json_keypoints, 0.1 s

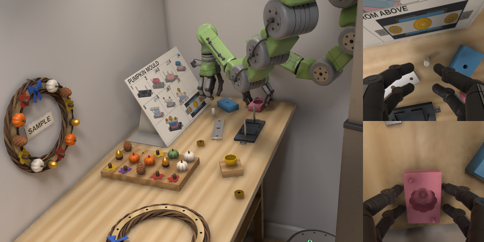R 444 -202 30, 0 0 -100, 98 18 0, 63, tips 18 -40 147, 18 39 147, -18 39 147, -18 -39 147. L 561 -30 106, 0 0 -100, 4 -100 0, 29, tips 18 23 146, 18 -22 146, -18 -22 146, -18 23 146. Base. Camera -492 1274 818, 62 -65 -44, -75 -65 -9
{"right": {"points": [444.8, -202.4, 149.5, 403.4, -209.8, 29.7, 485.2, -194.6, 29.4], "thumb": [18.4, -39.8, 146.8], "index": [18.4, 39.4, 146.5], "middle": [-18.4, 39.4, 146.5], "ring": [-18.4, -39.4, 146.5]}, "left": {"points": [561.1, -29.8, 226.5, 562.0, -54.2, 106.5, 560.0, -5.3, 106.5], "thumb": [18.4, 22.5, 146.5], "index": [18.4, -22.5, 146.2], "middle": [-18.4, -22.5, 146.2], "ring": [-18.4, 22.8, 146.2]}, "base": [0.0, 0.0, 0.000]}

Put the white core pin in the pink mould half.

{"right": {"points": [444.6, -202.1, 144.0, 416.4, -207.2, 23.9, 473.0, -196.6, 24.0], "thumb": [18.4, -27.7, 146.8], "index": [18.4, 27.4, 146.5], "middle": [-18.4, 27.4, 146.5], "ring": [-18.4, -27.4, 146.5]}, "left": {"points": [560.9, -29.5, 226.5, 561.9, -54.1, 106.5, 559.9, -4.9, 106.5], "thumb": [18.4, 21.8, 145.8], "index": [18.4, -22.8, 146.3], "middle": [-18.4, -22.8, 146.3], "ring": [-18.4, 22.5, 146.3]}}
